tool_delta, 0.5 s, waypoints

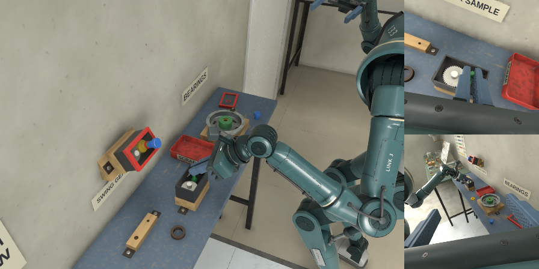R 401 385 1068, -71 25 -65, -69 -8 72, 110. L -21 635 628, -74 64 21, 26 -1 96, 6. Camera 1530, 0 64 77, 100 0 0

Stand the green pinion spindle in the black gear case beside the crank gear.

L497499502500500500510
